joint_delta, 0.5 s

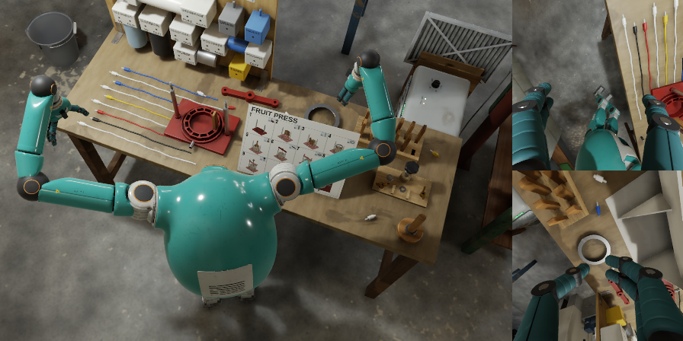R joints 149 113 -113 91 -72 106 61, 369 -527 285, 8 8 -99, -60 80 1, 22, tips 0 -20 146, 12 19 147, -12 19 147. L joints 101 108 -57 97 -68 114 -29, 361 469 315, 1 0 -100, 64 -77 1, 126, tips 0 75 145, 12 -74 147, -12 -74 147. Torso joints 457. Base. Camera -593 0 1771, 43 -9 -90, -15 -99 3

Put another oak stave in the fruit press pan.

R412519496444435455797501i500500500m500500500
